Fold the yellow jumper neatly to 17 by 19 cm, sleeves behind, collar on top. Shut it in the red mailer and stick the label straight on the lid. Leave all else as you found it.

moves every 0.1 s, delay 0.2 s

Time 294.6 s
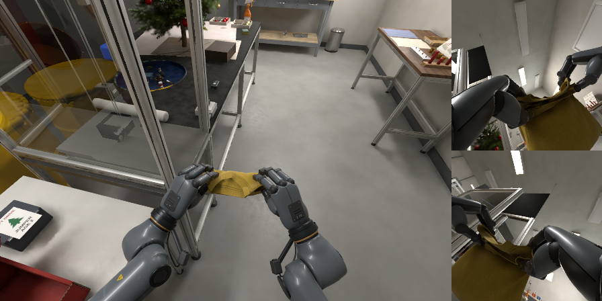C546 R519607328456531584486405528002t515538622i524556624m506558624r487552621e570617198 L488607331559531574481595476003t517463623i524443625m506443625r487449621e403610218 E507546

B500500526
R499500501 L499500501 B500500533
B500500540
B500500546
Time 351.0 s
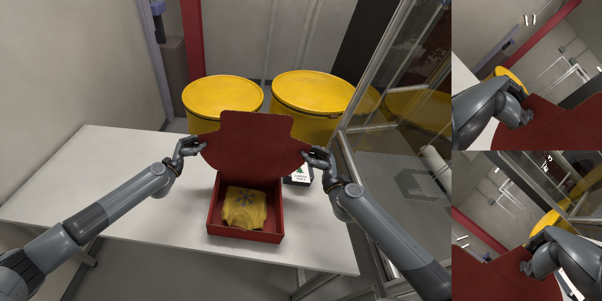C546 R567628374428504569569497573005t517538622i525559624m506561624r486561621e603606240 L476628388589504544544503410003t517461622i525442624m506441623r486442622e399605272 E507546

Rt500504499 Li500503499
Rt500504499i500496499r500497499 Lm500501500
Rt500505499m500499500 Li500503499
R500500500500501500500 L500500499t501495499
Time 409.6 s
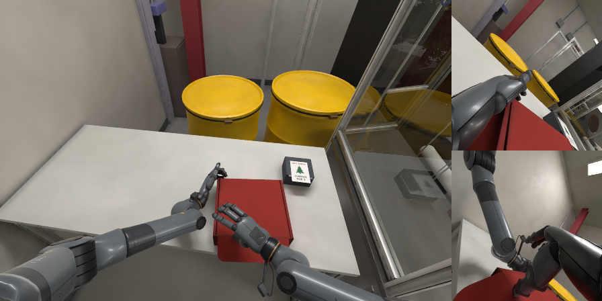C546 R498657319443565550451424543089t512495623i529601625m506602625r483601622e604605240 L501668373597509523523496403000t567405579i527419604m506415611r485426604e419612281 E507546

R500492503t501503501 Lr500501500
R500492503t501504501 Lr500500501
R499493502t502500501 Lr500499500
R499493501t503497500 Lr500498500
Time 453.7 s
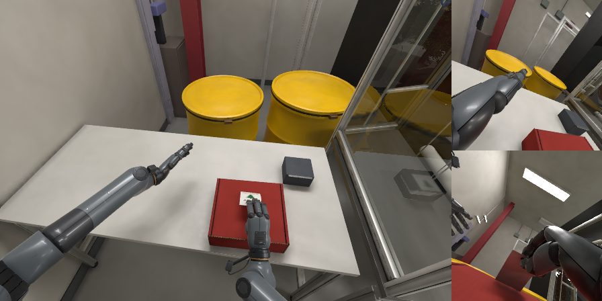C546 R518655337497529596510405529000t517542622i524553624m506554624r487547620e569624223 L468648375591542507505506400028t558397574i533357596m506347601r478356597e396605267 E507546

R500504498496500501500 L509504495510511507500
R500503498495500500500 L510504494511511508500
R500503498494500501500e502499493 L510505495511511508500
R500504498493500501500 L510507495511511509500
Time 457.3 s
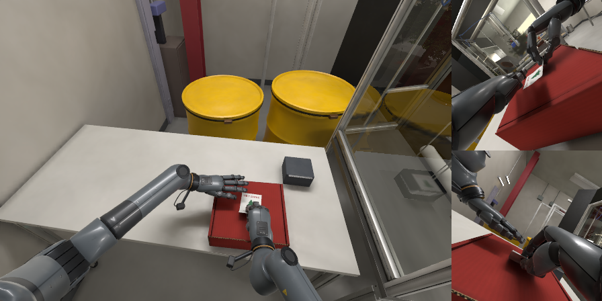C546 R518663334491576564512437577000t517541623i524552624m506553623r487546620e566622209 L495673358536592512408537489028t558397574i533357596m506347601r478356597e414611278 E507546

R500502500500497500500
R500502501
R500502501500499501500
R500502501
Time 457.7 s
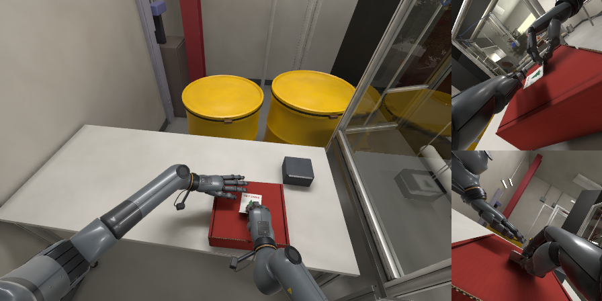C546 R518663334489576564510437577000t517541622i524553624m506553623r487548620e569622210 L495673358536592512408537489028t558397574i533357596m506347601r478356597e414611278 E507546

hold
hold
L499500500
R500502500 L497500499
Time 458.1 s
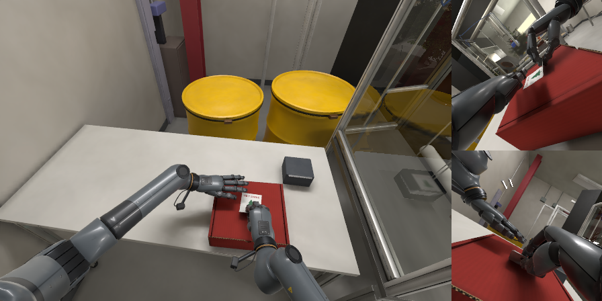C546 R518663334488576564510437577000t517541622i524553624m506553623r487548620e569622210 L495673358536592512408537489028t558397574i533357596m506347601r478356597e414611279 E507546

L495501498
Rm500498499r500499500 L495501497
L495501498e495497500
L495501498
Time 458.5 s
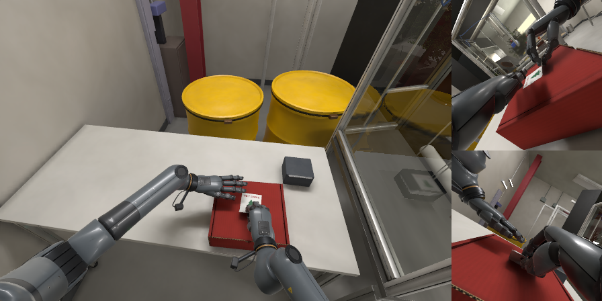C546 R518664334488576564510437577000t517541622i524553624m506553623r487548620e569622210 L493673357536593512408537489028t558397574i533357596m506347601r478356597e413611278 E507546

L495501498
L495501498
L495501498
Rr500498499 L495502498
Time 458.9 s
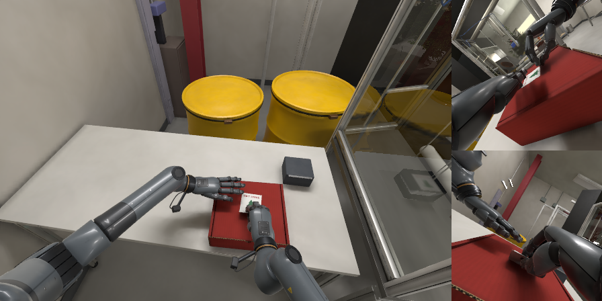C546 R518664334488576564510437577000t517541622i524553624m506553623r487548620e569622210 L491673356536592512408537489028t558397574i533357596m506347601r478356597e411611277 E507546

L495503498
L495503498
L495502498
L495502498
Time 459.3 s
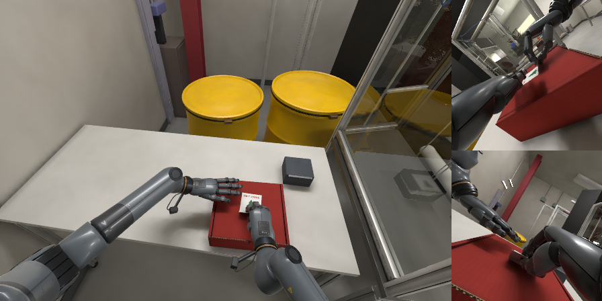C546 R518664334488576564510437577000t517541622i524553624m506553623r487548620e569622210 L489674355536592512408537489028t558397574i533357596m506347601r478356597e410611276 E507546

L495502498500501500500
L495502498
L495502498
L495503498
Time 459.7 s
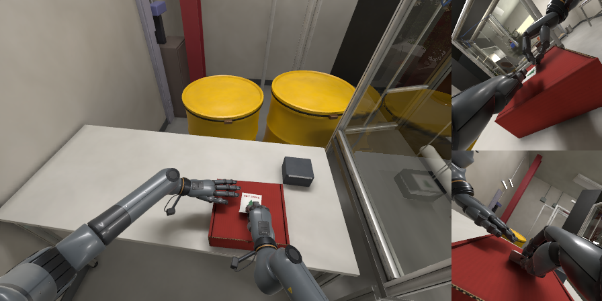C546 R518664334488576564510437577000t517541622i524553624m506553623r487548620e569622210 L487675354536592512408537490028t558397574i533357596m506347601r478356597e409611275 E507546

Rt501511496r500497498 L495503498
L495503498
L496503498
L496503498
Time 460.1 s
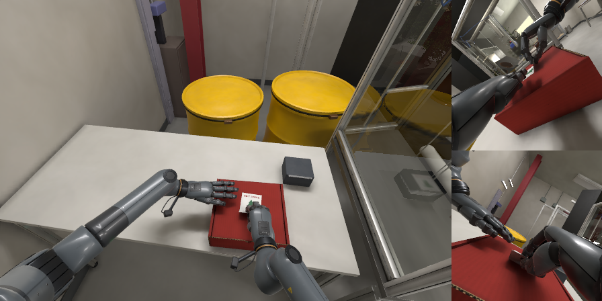C546 R518664334488576564510437577000t517541622i524553624m506553623r487547620e569622210 L485676353536592512408537490028t558397574i533357596m506347601r478356597e408611274 E507546

L496503498
L495503499
L496503499
L498504499
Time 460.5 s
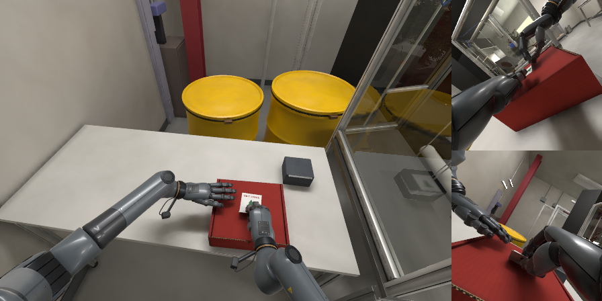C546 R518664334488576564510437577000t517541622i524553624m506553623r487547620e569622210 L483678353536592512408537490028t558397574i533357596m506347601r478356597e408611273 E507546

L500504500
Rm500499500 L501504500
L501503500
L500503500
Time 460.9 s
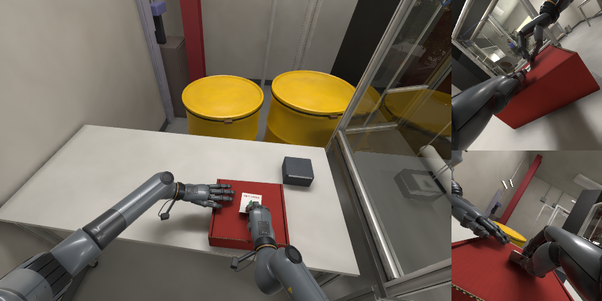C546 R518664334488576564510437577000t517541622i524553624m506553623r487547620e569622210 L482679352536593512408537490028t558397574i533357596m506347601r478356597e408611273 E507546

L500502501
L500502501
L500502500
L500502500
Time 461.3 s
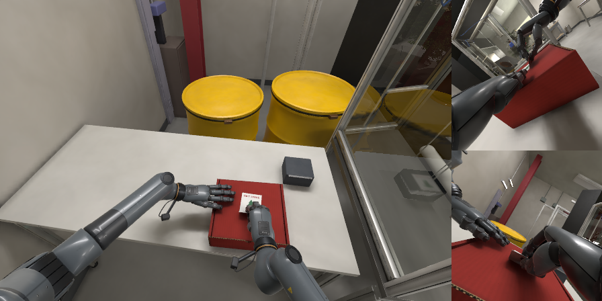C546 R518664334488576564510437577000t517541622i524553624m506554624r487547620e569622210 L482680353536593512408537490028t558397574i533357596m506347601r478356597e409612273 E507546

L500502500
L501502500
hold
hold
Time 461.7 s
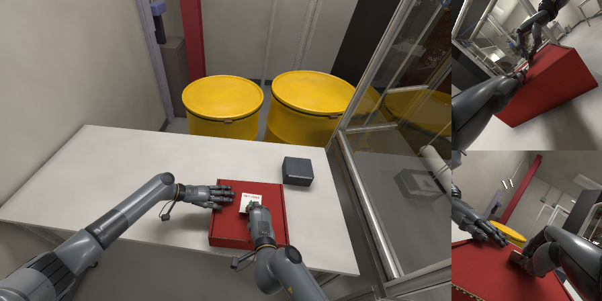C546 R518664334488576564510437577000t517541622i524553624m506554624r487547620e569622210 L482681352536593512408537490028t558397574i533357596m506347601r478356597e409612273 E507546

hold
L500501500
L500502500
L500503501
L500503501
L500502500
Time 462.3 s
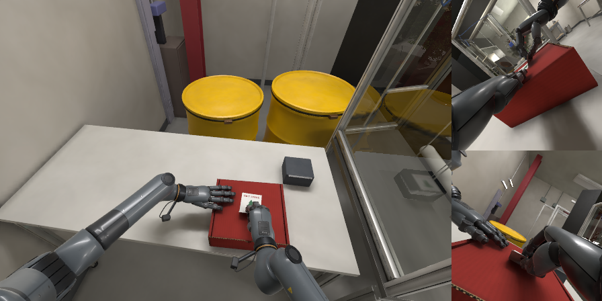C546 R518664334488576564510437577000t517541622i524553624m506554624r487547620e569622210 L482682352536593512408537490028t558397574i533357596m506347601r478356597e410612273 E507546

L499502500m500499499
L500502500
Rr500496498 L500503500m500499499
Lm500502501
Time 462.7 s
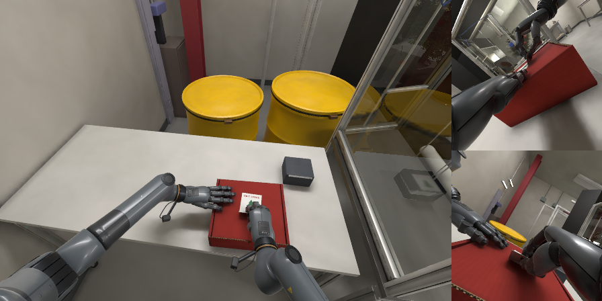C546 R518664334488576564510437577000t517541622i524553624m506554624r487547620e569622210 L482683352536592512408538490029t558397574i533356595m506346600r478356597e410612273 E507546

L500503500m500503503
Lm500502502
L500500500500500500500
Lt499500500
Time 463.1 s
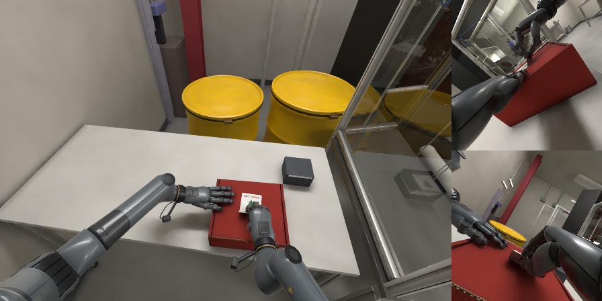C546 R518664334488576564510437577000t517541622i524553624m506554624r487547619e569622210 L483683352537592512408538490029t558397574i533356595m506346600r478356597e411612273 E507546

Li500502501
R500500500
L499501500500500501500t499500500i500502502
Lt501500500i500502502m500502502
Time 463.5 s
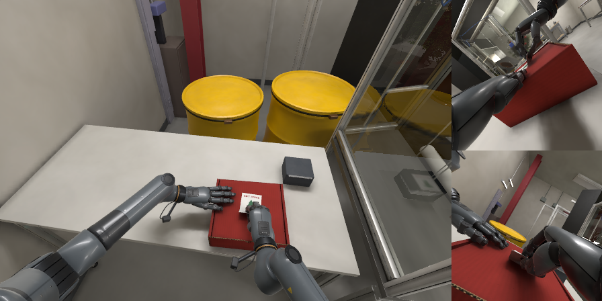C546 R518664334488576564510437577000t517541622i524553624m506554624r487547619e569622210 L483683352537592512408538490028t557397574i533357596m506347601r478356597e411612273 E507546

Lt502500500
R500499501 Li500502503
R500498502500500499500 Lt499500500i500502503
R500497502 Lt500500501
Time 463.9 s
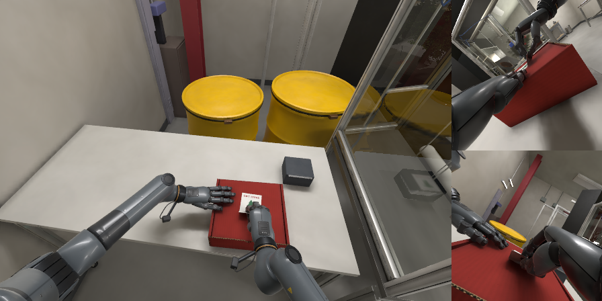C546 R518664334488576564510437577000t517541622i524553624m506554624r487547619e569622210 L483683352537592512408538490028t559397574i533358596m506347601r478356597e410612273 E507546

R500497502 Lt499500500i500502502
R500496502t501512496i499489495m500498499r500503502
R500496503
R500496503 Li500501502
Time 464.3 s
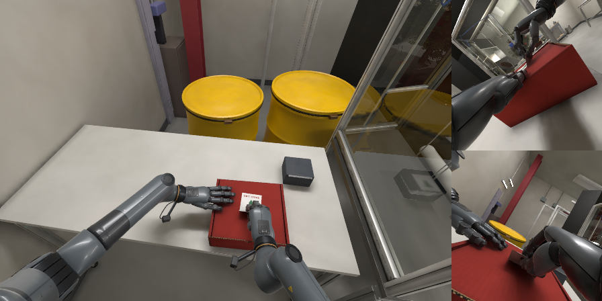C546 R518663335489576563509437577000t517541622i524553624m506554624r488544618e570622211 L482683352537592512408538490028t558397574i533357596m506347601r478356597e410612273 E507546

R500496503
R500496503
R501496503 Li500501501m500502502
R501496503 L500501501i500502502
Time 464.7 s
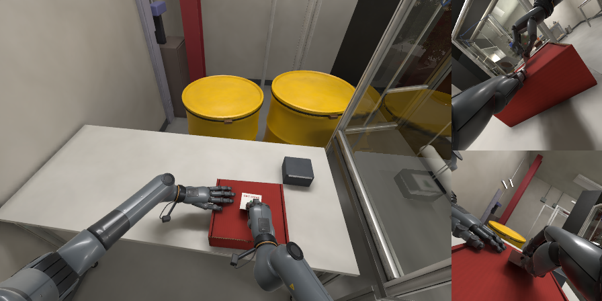C546 R518661336489576564509437577000t517541623i524553624m506554624r487547620e571622213 L482683352537592512408538490028t558397574i533357596m506347601r478356597e410612273 E507546

R500497503
R500497503 Li500501500m500502503
R500496502 Li500501501
R500496502 Li500502501
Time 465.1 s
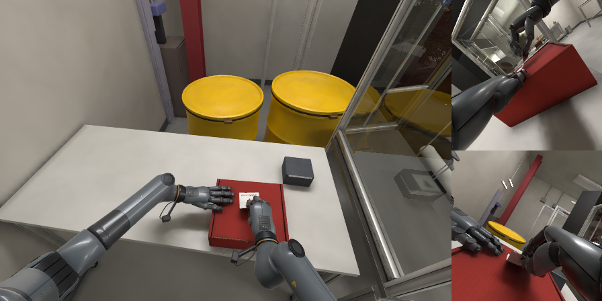C546 R519659337489576564509437577000t516542622i524553624m506555624r487547620e572622214 L482683352537592512408538490028t558397574i533357597m506347601r478356597e410612273 E507546

R500496502 Lm500502502
R500496502 Lm500501501
R500496502 Li500501501
R500496502 Li500500501m500501502
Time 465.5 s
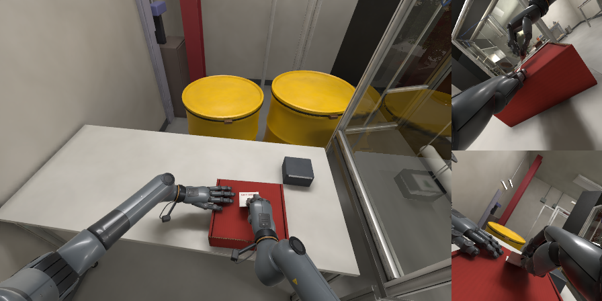C546 R519657337489576564509437577000t516541622i524552624m506555624r487547620e574622215 L482683352537592512408538490028t558397574i533358596m506347602r478356597e410612273 E507546

R501496503
Lm500501501
R500499501 L500501500i500502502m500504504
Rt502511496i499490496m500495498 Lm500502501
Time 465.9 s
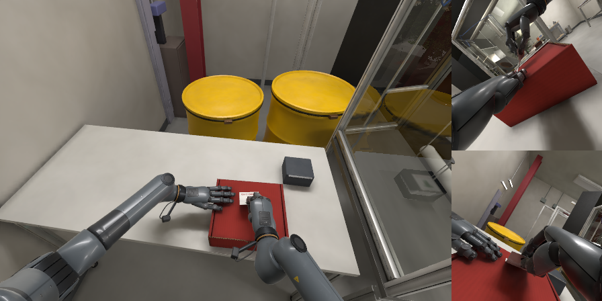C546 R519656338489576564509437577000t516541622i524552624m506555624r487547620e575622216 L482683352537592512408538490029t558397574i533357596m506347601r478356597e411612273 E507546

hold
Li500501502m500500499
Lm500500499
R500501500501501500500 Li500501501m500500498
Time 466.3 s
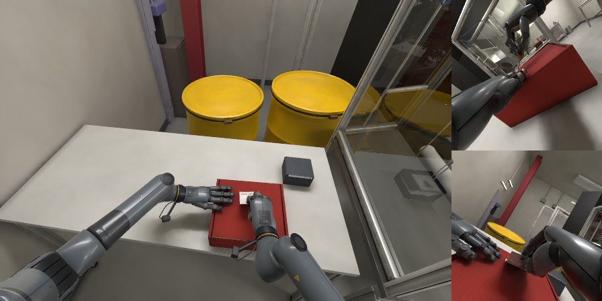C546 R519656338489576564509437577000t516541623i524552624m506555624r487547620e574622216 L482682353537592512408539490027t558397574i533358597m506348603r478356597e410612273 E507546

R500502499501503500500 Li500500501m500500498
R500502499500504500500 Lm500500498
R499503498499503500500 Lm500500497
R499504498500503500500 Lm500500497
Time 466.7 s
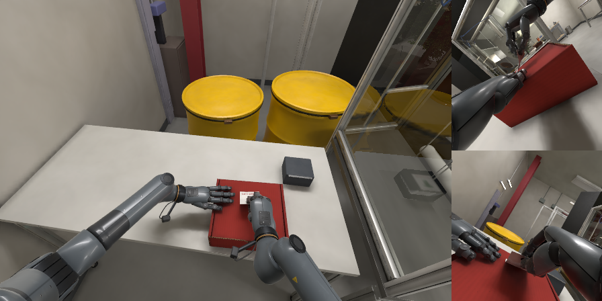C546 R519656338490576565511436576000t516541623i524552624m506555624r487547620e571622214 L482683352538592512408539490028t558397574i533358597m506348603r478356597e410612273 E507546

R500505498 Li500502501m500503500
R500505498500501500500 Lm500499497
R500505497e492500495 Li500501501m500499498
R500505497500501500500e492500494 Lm500495494
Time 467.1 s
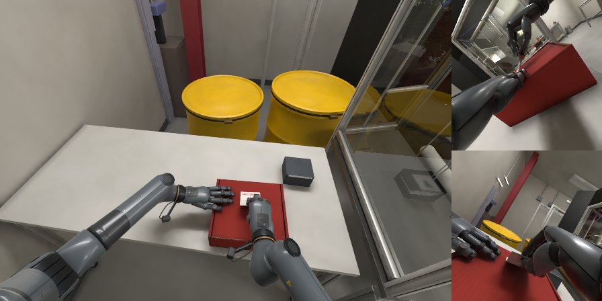C546 R519658337493576565514437576000t516541623i524552624m506555624r487547620e568623213 L482683352537592512408538490028t558397574i533357596m506348600r478356597e411612273 E507546

R500505498 Lt501500500i500502502m500499500
R499504498 Li500502502m500499501
Lt499500500
Lt499500500m500502503
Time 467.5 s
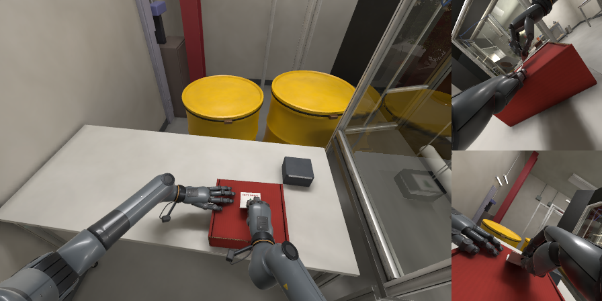C546 R519660336493576565515437576000t516541623i524552624m506555624r487547620e566623211 L482683352537592512408538490029t558397574i533357596m506345597r478356597e411612273 E507546

Lm500502503
Lt499500500
Li500502503
L501499500
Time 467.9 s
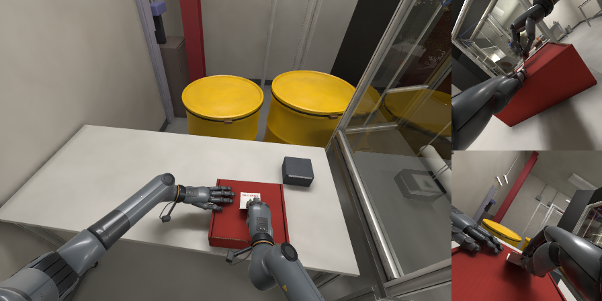C546 R518660336493576565515437576000t516541623i524552624m506555624r487547620e566623211 L482683352537592512408538490029t557397574i533357596m506346600r478356597e410612273 E507546

L501497500m500501501
L502496500t501500500
L504496501i500501501
L505496501i500500499
